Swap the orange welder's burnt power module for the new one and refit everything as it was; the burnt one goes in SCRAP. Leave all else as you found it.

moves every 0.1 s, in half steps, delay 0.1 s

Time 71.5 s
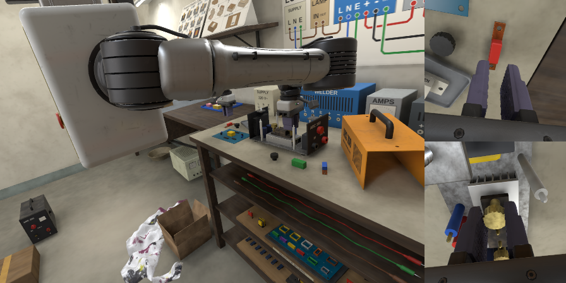C522 R563577450500600500438500422022e558514370 L509581542500600500441500581017e430523526

R500500500500382500500
R500500500500382500500
R500500500502382499500e501492502
R500500500502382499500
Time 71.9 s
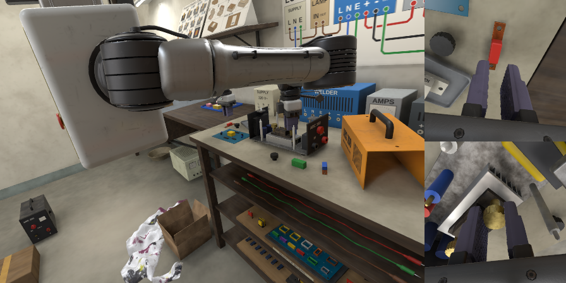C522 R563577450500600500519500402022e558513370 L509581542500600500441500581017e430523526

R500500500500384500500
R500500500500392500510
R500500500500430500500
R500500500500472500500
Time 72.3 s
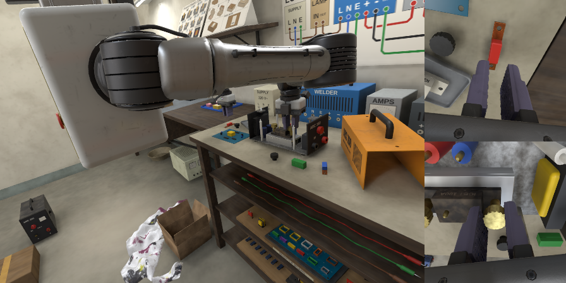C522 R563577450500600500579500439022e558513370 L509581542500600500441500581017e430523526

hold
hold
hold
R500500500500508500500
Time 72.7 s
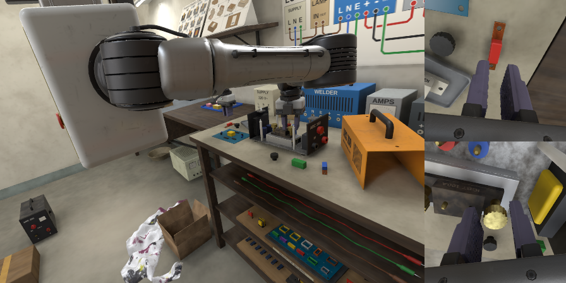C522 R563577450500600500586500449032e558513370 L509581543500600500441500581017e430523526

R500500500500548500500e500496500
R500500500500592500500
R500500500500614500500e500498500
R500500500500616500500
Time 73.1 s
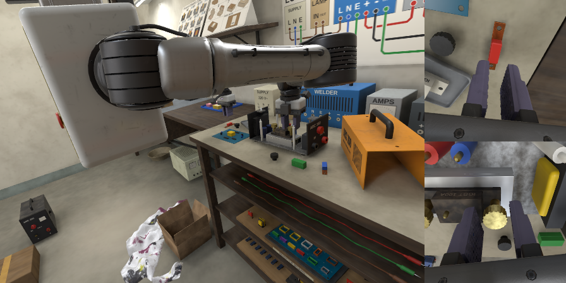C522 R563577450500600500556500417032e558513370 L509581543500600500441500581017e430523525

R500500500500618500500
R500500500500618500500e500504500
R500500500500618500500
R500500500500618500500
